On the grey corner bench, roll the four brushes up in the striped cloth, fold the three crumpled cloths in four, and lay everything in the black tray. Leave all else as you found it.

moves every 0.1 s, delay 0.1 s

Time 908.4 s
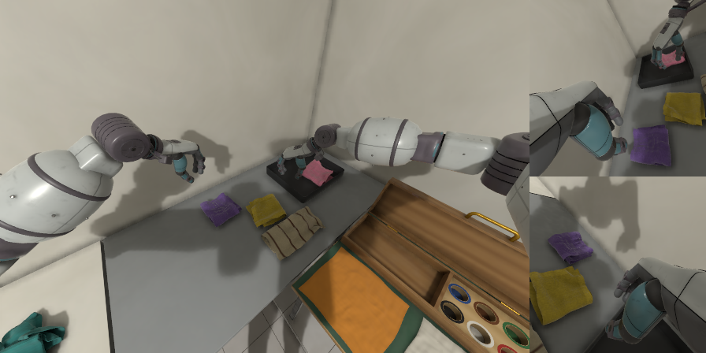C542 R526638404497600501409497542049t521523653i530593654m505593654e629558317 L436604365503600508465509407025t521464653i530419655m506419654e350594260 E490542

R490508491500482500500e490508507
R490508491500481500500e488510508
R490511490499481500500e487512508
R491510491499482500500
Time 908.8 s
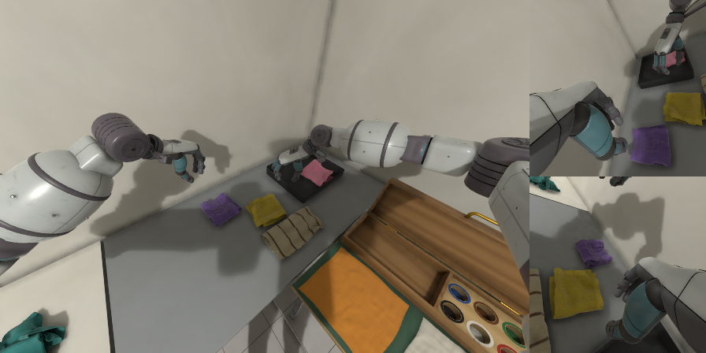C542 R523641400497600501402497519049t521523653i530593654m505593654e626561320 L436604365503600508465509407025t521464653i530419655m506419654e351594260 E490542

R490510491500482500500
R490513490500482500500
R490513491499482500500
R491513491499482499500
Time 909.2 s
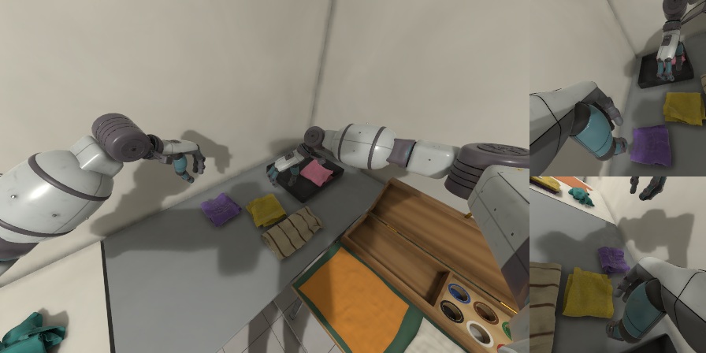C542 R518646396497600500400497492049t521523653i530593654m505593654e620566323 L436604365503600508465509407025t521464653i530419655m506419654e351594260 E490542

R490513491500482499500e482506511
R492511493500484499500
R493510494500487500500
R495507495500490500500
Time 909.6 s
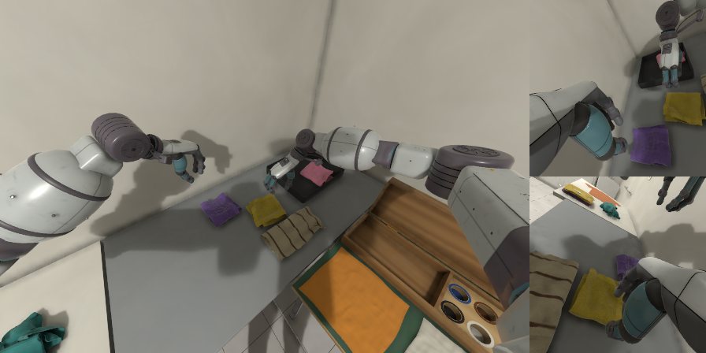C542 R515651392498600499406497467049t521523653i530593654m505593654e613569327 L436604365503600508465509407025t521464653i530419655m506419654e351594260 E490542

R497506496500493500500
R498503498
hold
hold
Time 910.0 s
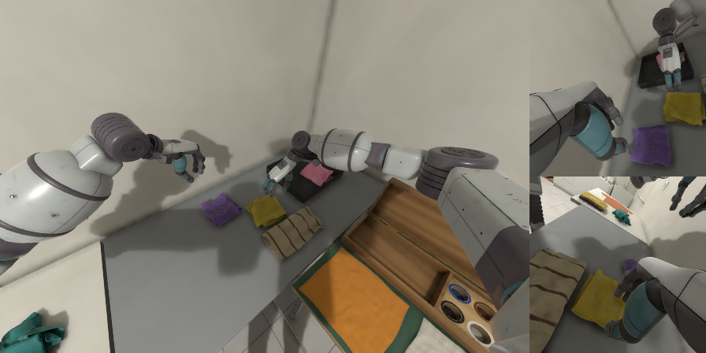C542 R513653391497600499410497457049t521523653i530593654m505593654e609571328 L436604365503600508465509407025t521464653i530419655m506419654e351594260 E490542

hold
R500504500t500504500i500497500m500497500
R500509500499500501500i500499500m500499500
R500515499499499502500t501512498i500494499m500497499
R500518499499499503500t500501500i500498500m500498500
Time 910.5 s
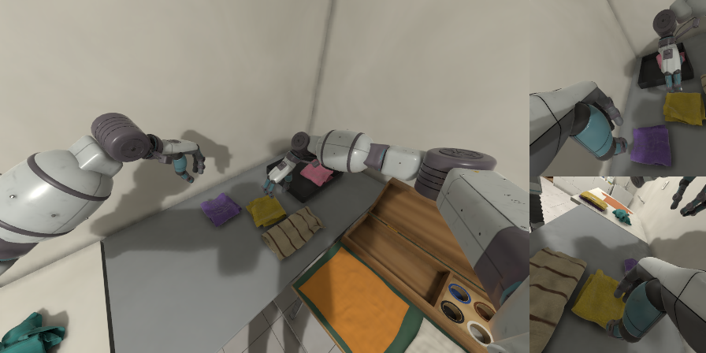C542 R513655391497600498410496457045t521526653i530591654m505591654e609572328 L436604365503600508465509407025t521464653i530419655m506419654e351594260 E490542

R500519499499500503500t500504500i500497500e496509499
R500520498499500502500t500510498i500493499m500496499
R500519499499500502500t500499500i500500501m501500500
R500520498t500493501i500503501m500501501
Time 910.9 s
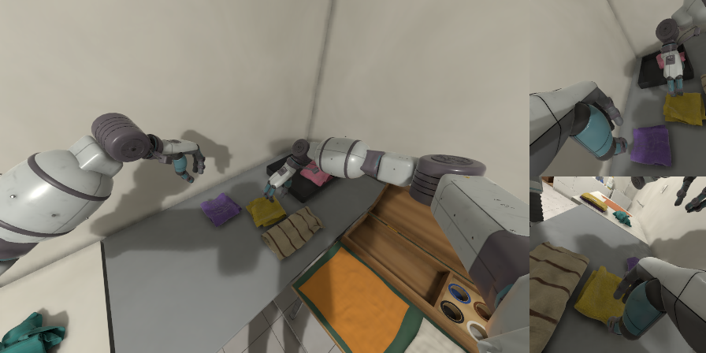C542 R513664390493600496410492456030t522536652i530585654m506588653e606579328 L436604365503600508465509407025t521464653i530419655m506419654e350594260 E490542

R500517499
R500514500500500501500
R500511499
R500507499
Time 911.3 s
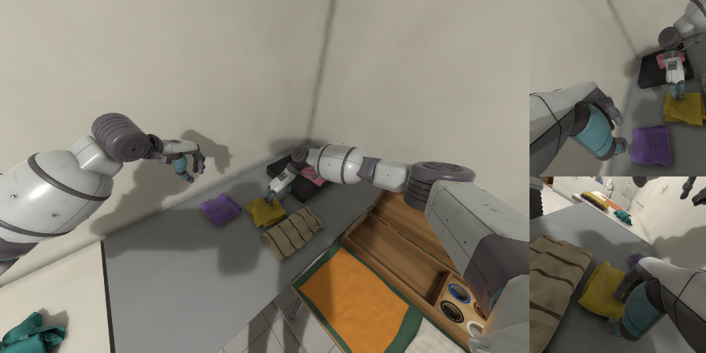C542 R513671390491600495411490456041t522527653i530589655m506590655e605582327 L436604365503600508465509407025t521464653i530419655m506419654e351594260 E490542

R500504500
R500502500
hold
hold
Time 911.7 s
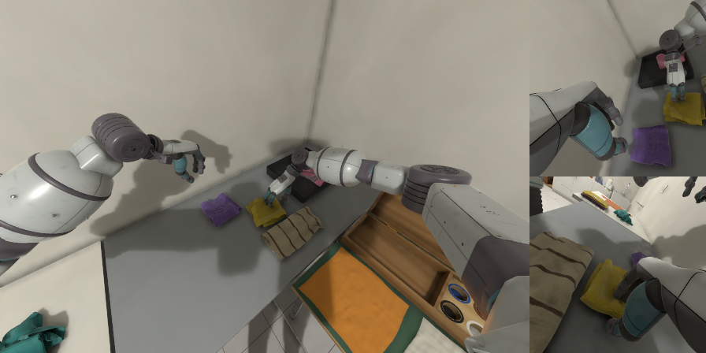C542 R513673389491599495410490457042t522527653i530589655m506590655e605583327 L436604365503600508465509407025t521464653i530419655m506419654e351594260 E490542

hold
hold
R500502500
R500503500
R499504500
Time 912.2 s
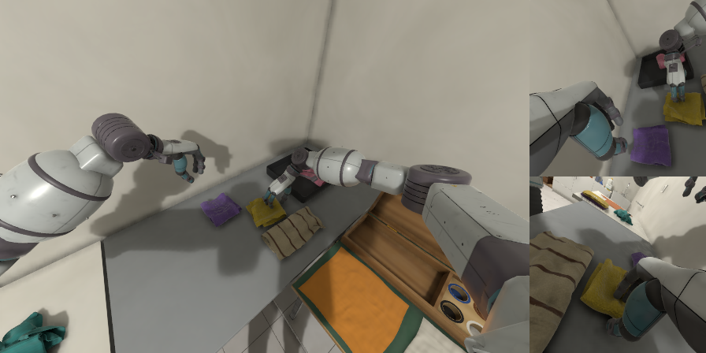C542 R513673390491599495410490457042t522527653i530589655m506590655e605583327 L436604365503600508465509407025t521464653i530419655m506419654e350594260 E490542

R499504500
R499505499
hold
R500504500
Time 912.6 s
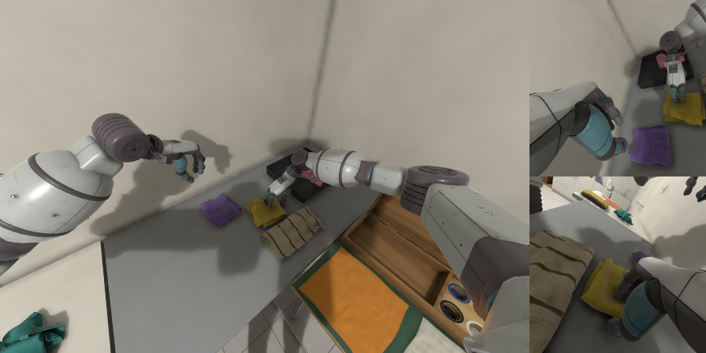C542 R512674390491599495410490457041t522527653i530588655m506589654e604584327 L436604365503600508465509407025t521464653i530419655m506419654e350594260 E490542

hold
Ri500502500
Rm501501500
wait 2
Rt500502500i500500501m500499500
Rt500505500i500497500m500496500
Ri500496500
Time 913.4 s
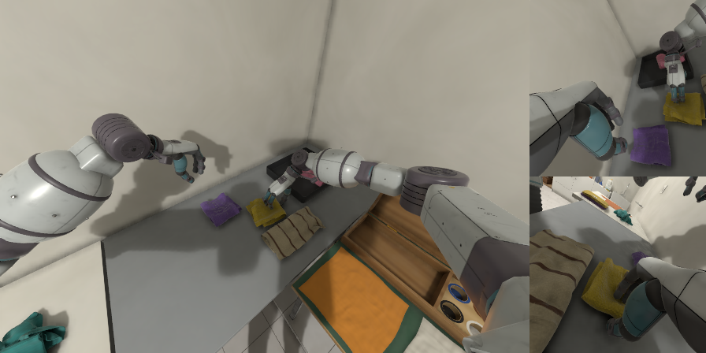C542 R512674390490599495411489457041t522527653i530588654m506589654e604585327 L436604365503600508465509407025t521464653i530419655m506419654e350594260 E490542

Rt500504500i500495500m500496501
Rt500504500m500496500
Ri500495500m500495500
Rt499503500i500494500m500495500
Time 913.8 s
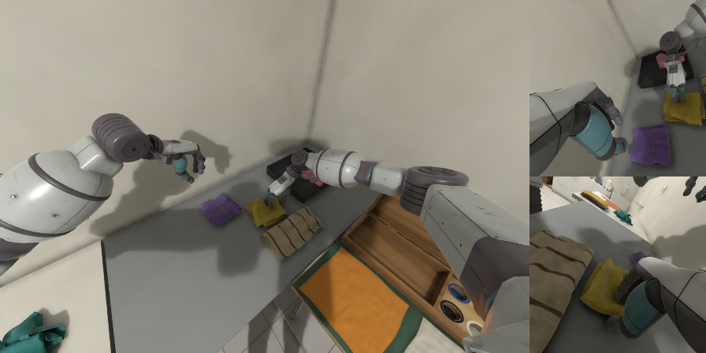C542 R512674390490599495411489457032t522533653i530585655m506585654e604585327 L436604365503600508465509407025t521464653i530419655m506419654e351594260 E490542

Rt499503500i500494500m500495500
Rt500503500i500494500m500495500
Rt500504500i500493499m500495500
Rt500504500i500492499m500495500
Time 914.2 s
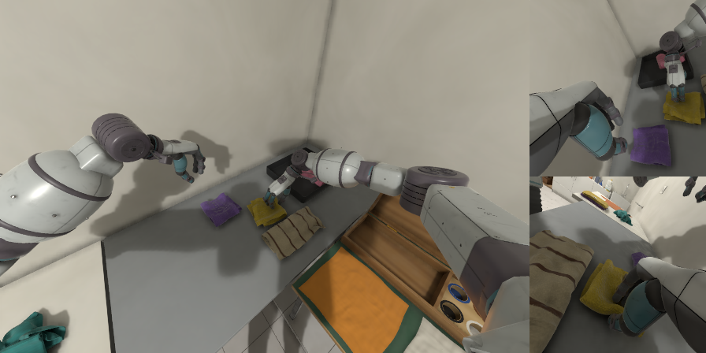C542 R512674390490599495411489457024t521536653i530581655m506580654e604585327 L436604365503600508465509407025t521464653i530419655m506419654e351594260 E490542

Rt500504500i500498499m500495500
Rt500504500m500495500
Rt500504500m500495500
Rt500505500m500499500
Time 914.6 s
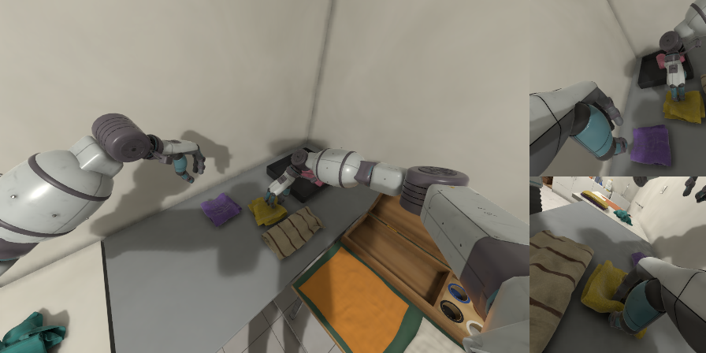C542 R512674390490599495411489457016t521540653i530577654m506576655e604585327 L436604365503600508465509407025t521464653i530419655m506419654e351594260 E490542

R501504500t500505500i500501500
Rt500506499
Rt500506499
R501504500t500506499i500501500
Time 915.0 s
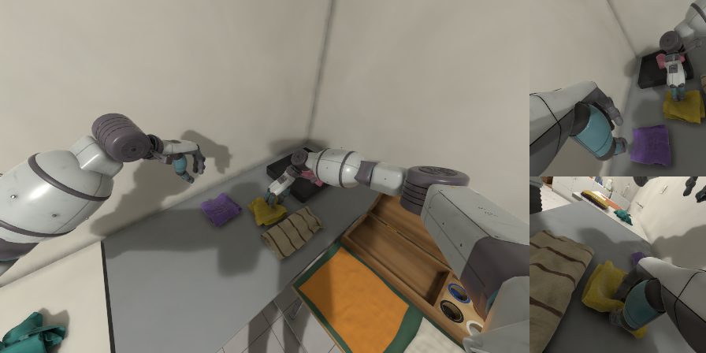C542 R512674390490599495411489457012t521545654i530579654m506576655e604584327 L436604365503600508465509407025t521464653i530419655m506419654e350594260 E490542

Rt500506498i500498500m500497499
Rt502518493i500489497m500492497
Rt504530487i500481494m500488495
Rt504531486i500479492m501488495
hold
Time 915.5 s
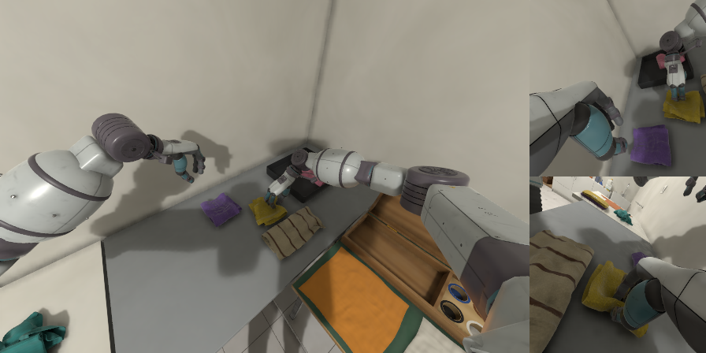C542 R512674389490599495411489457004t522550652i531575654m506574654e604584327 L436604365503600508465509407025t521464653i530419655m506419654e351594260 E490542

hold
hold
hold
Rm500488495
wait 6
R501505500
hold
R501504500
hold
hold
hold
R500499500
R498493499
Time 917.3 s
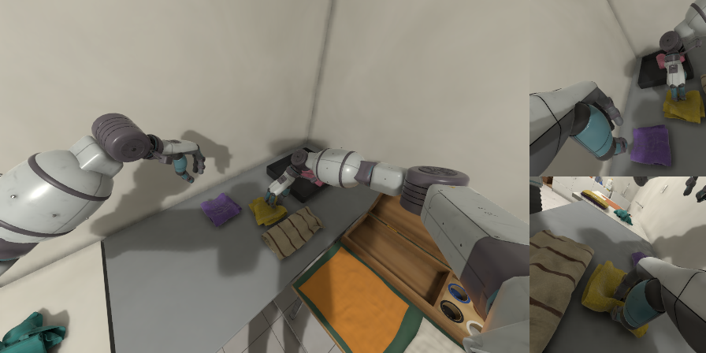C542 R512674389491599495411490457004t522550652i531575654m506574654e604584327 L436604365503600508465509407025t521464653i530419655m506419654e351594260 E490542

R495484499
R494476499
R496473499500501499500
R498474498e507485502
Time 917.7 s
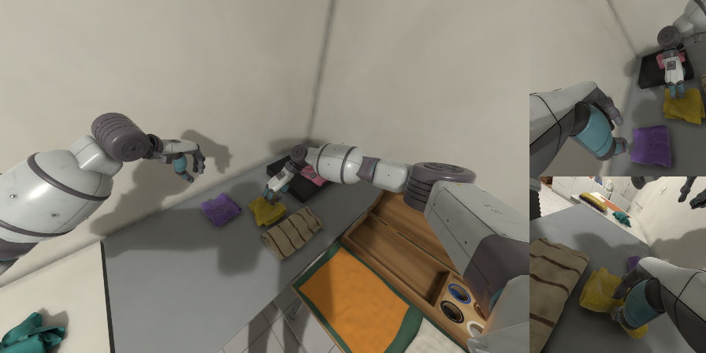C542 R510666389491600496410490457004t522550652i531575654m506574654e606582327 L436603365503600508465509407025t521464653i530419655m506419654e350594260 E490542

R498473499500502499500e508483501
R499472500500503499500e509484500
R500471501500504499500e510484499
R501473500500504498500e509485499
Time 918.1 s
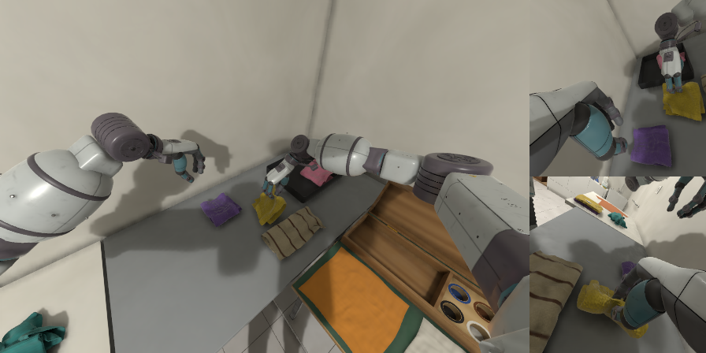C542 R510654389493600497409492460004t522550652i531575654m506574654e609575327 L436603365503600508465509407025t521464653i530419655m506419654e351594260 E490542

R500473500501504498500t504530486e508485499
R501475501501505498500e508485499
R502479501500507497500
R503481502500509496500
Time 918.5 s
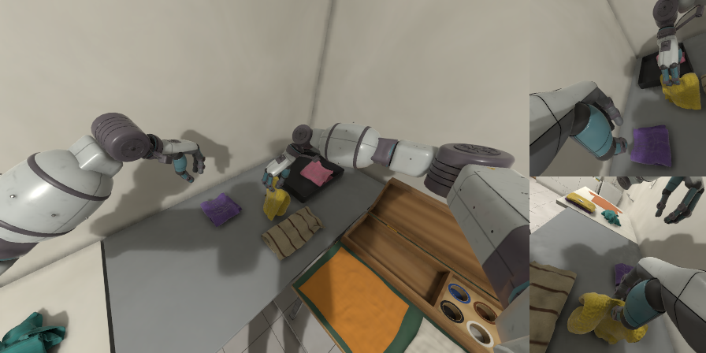C542 R510643389496600498406496467004t522550652i531575653m506574654e613568327 L436604365503600508465509407025t521464653i530419655m506419654e351594260 E490542

R507481504500512496500i498482493
R511482505500514495500
R515483506500514494500
R517483507501513494500e513480494
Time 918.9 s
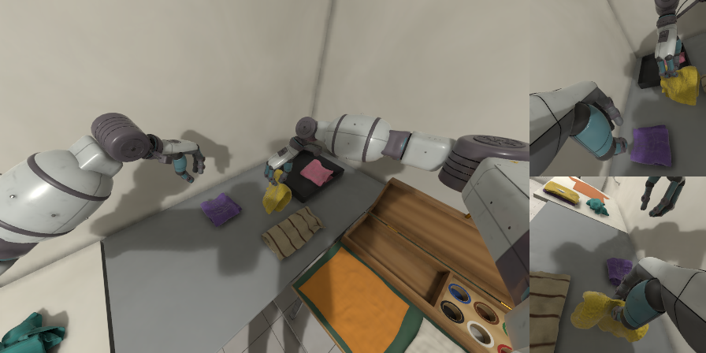C542 R514635391503600498401503484004t520550652i530574653m506574654e617562325 L436604365503600508465509407025t521464653i530419655m506419654e350594260 E490542

R520486508501514495500e513481493
R521487509501514495500
R522489509500514494500i500482493
R521492508500514494500
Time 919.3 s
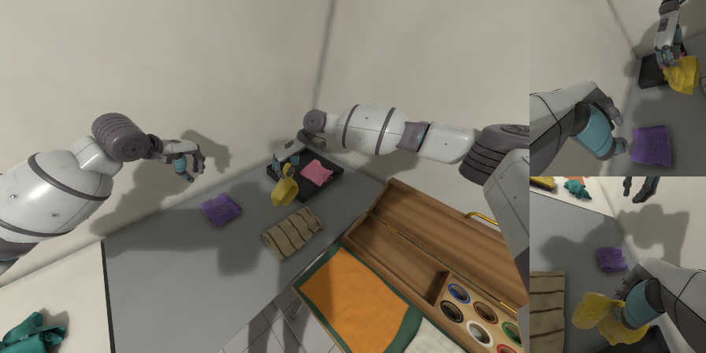C542 R523629395511599498401511505003t520550652i529574653m506574654e623555323 L436604365503600508465509407025t521464653i530419655m506419654e350594260 E490542

R521495509500514494500
R520497509500513494500
R519499508499513494500
R519499508498514495500e503490498
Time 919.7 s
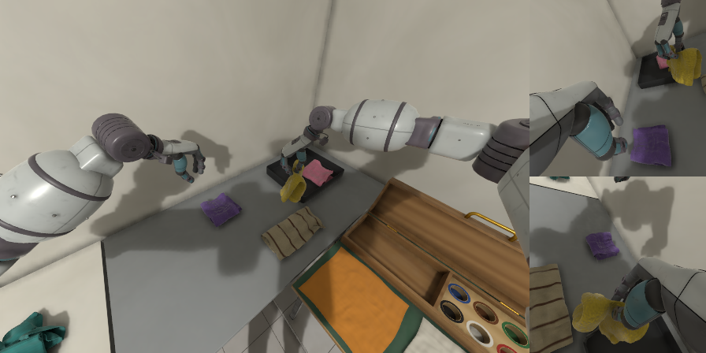C542 R532627398518598495405519524003t519550652i530573653m506574654e626551321 L436604365503600508465509407025t521464653i530419655m506419654e350594260 E490542

R520501508497514495500
R520500509497514495500
R520501508497514495500
R520500508497514495500
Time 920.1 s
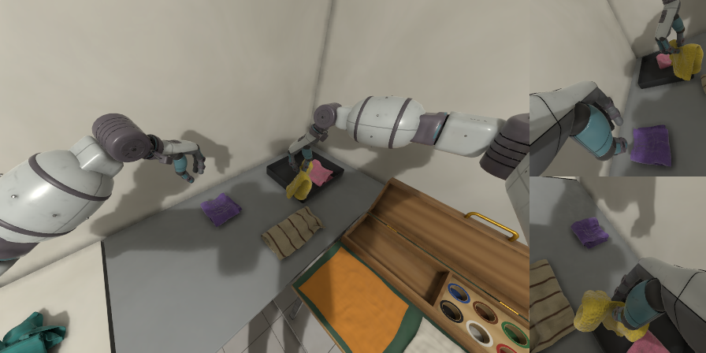C542 R540627401523596486414527542003t519550652i530573653m506574654e627548320 L436604365503600508465509407025t521464653i530419655m506419654e351594260 E490542

R520500508497514495500t507531486
R521500508498513495500
R521500508498513494500e500492501
R521500509497514494500
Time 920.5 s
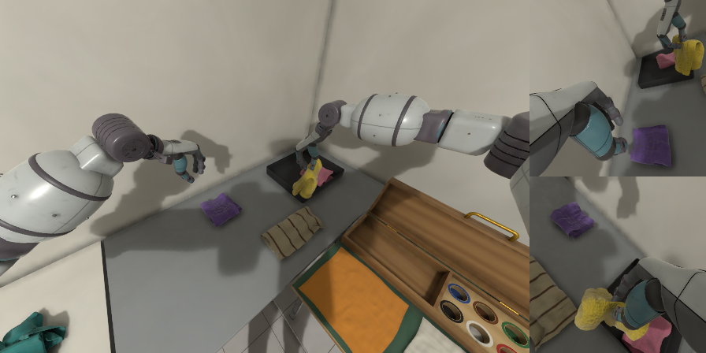C542 R550627404526594477426535557003t518550652i530572653m506574654e628547319 L436604365503600508465509407025t521464653i530419655m506419654e351594260 E490542

R519500508497512495500
R516500506498510496500
R512500504499508497500
R509500503499505498500
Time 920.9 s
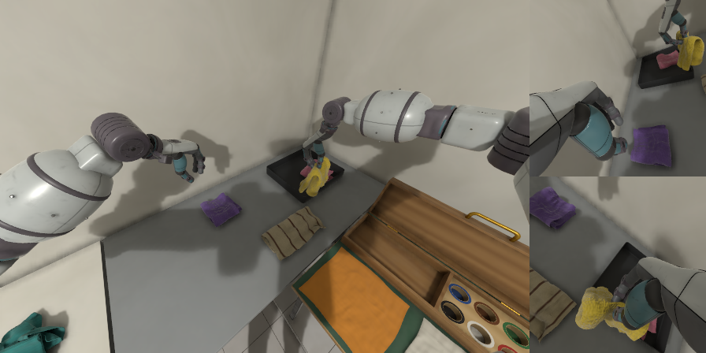C542 R557627406527591469439542568003t517550652i530572653m506574654e627544319 L436603365503600508465509407025t521464653i530419655m506419654e351594260 E490542

R505500502500503499500m501487495
R501500501500501499500
hold
hold
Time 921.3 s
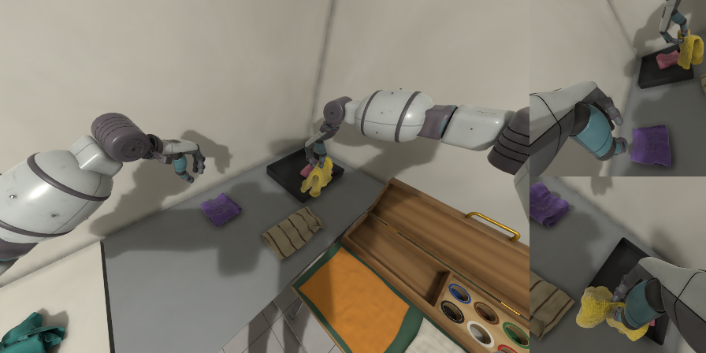C542 R559627407528590467443543570003t517550652i530572653m506574654e627544320 L436604365503600508465509407025t521464653i530419655m506419654e350594260 E490542

hold
hold
hold
hold
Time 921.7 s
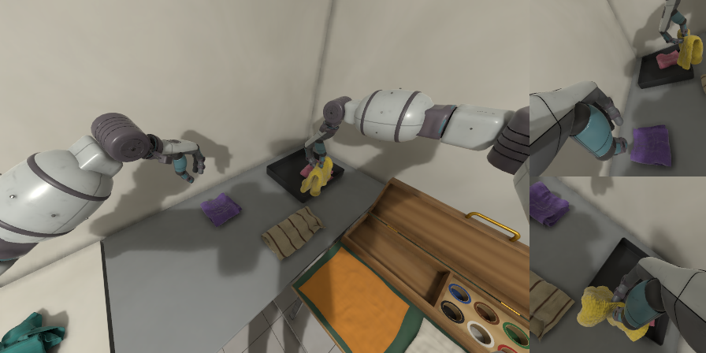C542 R559627407528590467442543570003t518550652i530572653m506574654e627544320 L436604365503600508465509407025t521464653i530419655m506419654e350594260 E490542

hold
hold
hold
hold
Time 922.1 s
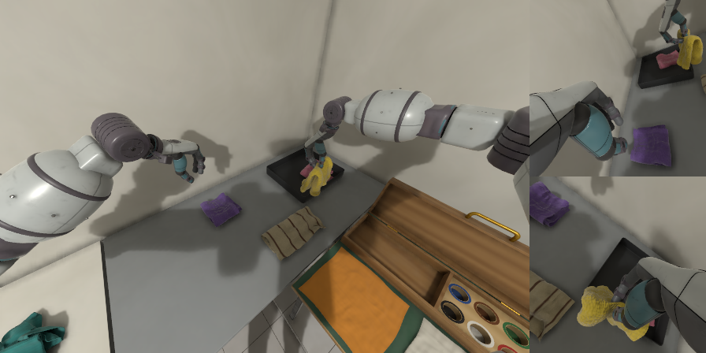C542 R559627407528590467442543570003t518550652i530572653m506574654e627544320 L436604365503600508465509407025t521464653i530419655m506419654e351594260 E490542

R505501496499500499500
R510501492498501499500
R515502489497501498500
R517504487496502497500
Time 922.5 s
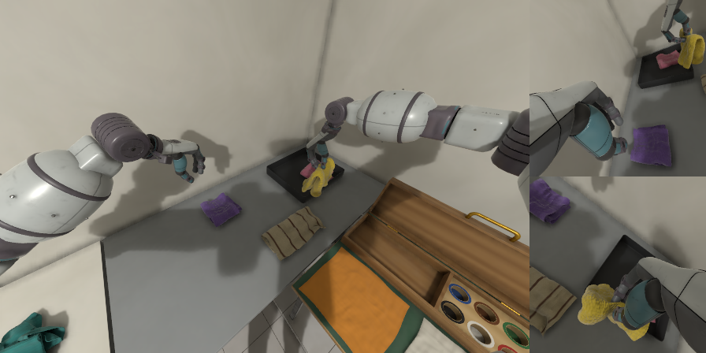C542 R562627405528589466443545569003t518549652i530572653m506574654e629544318 L436604365503600508465509407025t521464653i530419655m506419654e351594260 E490542

R516506487495502497500e505497495
R514508489495501497500
R511510492496501497500
R508515493497501497500
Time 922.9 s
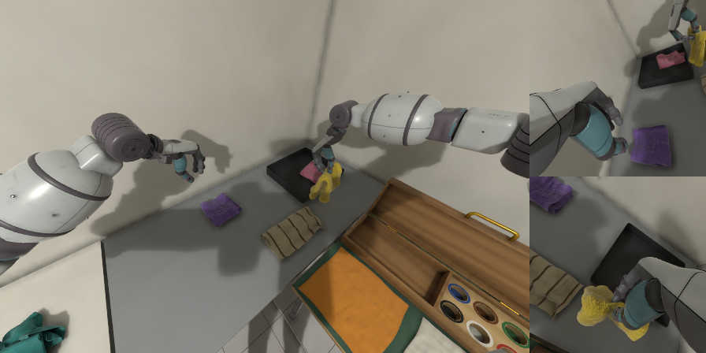C542 R568630400531586460447551567003t518549652i530571653m506574654e631544317 L436604365503600508465509407025t521464653i530419655m506419654e350594260 E490542

R506519494497501498500
R505523495498500498500
R504521497
R501516500499500499500
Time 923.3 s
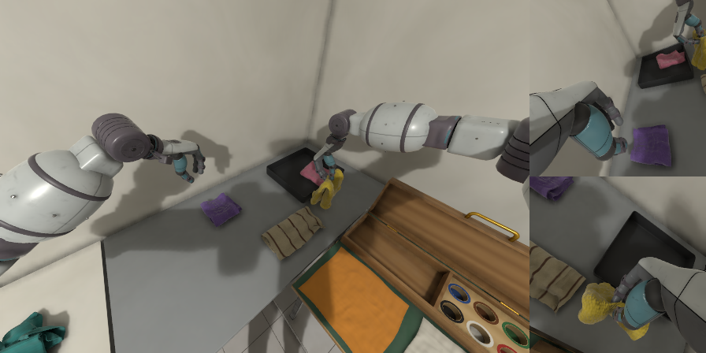C542 R571638397534583456449555566003t518549652i530571653m506574654e631547317 L436604365503600508465509407025t521464653i530419655m506419654e350594260 E490542

R495510506
R490506511e486500512
R486503517
R484502521
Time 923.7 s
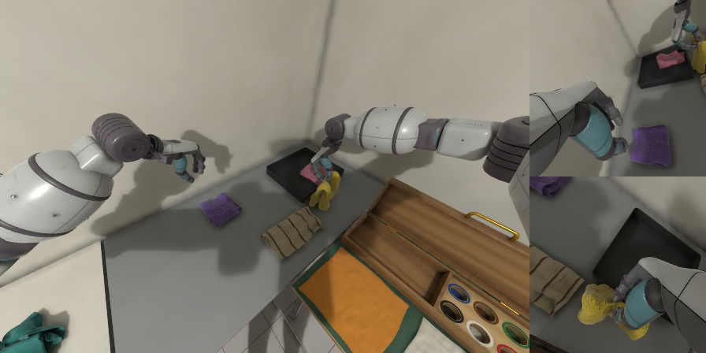C542 R569642400534583456449556566003t518549652i530571653m506574654e627548319 L436604365503600508465509407025t521464653i530419655m506419654e350594260 E490542

R483503521
R484504520
R486506517
R488508516
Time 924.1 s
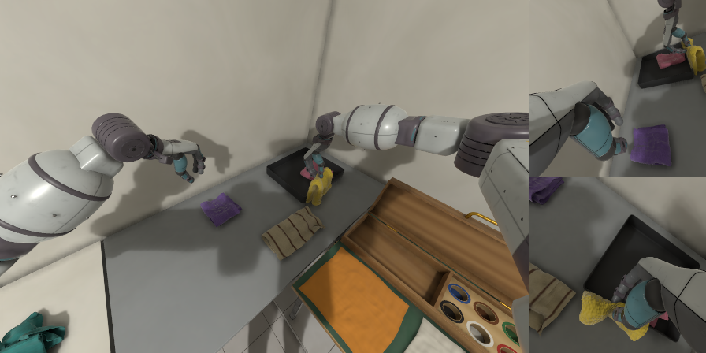C542 R562644409534583455449556566003t518549652i530571653m506574654e618550326 L436604365503600508465509407025t521464653i530419655m506419654e351594260 E490542

R488508516
R487509516e479504512
R487511515
R488512515
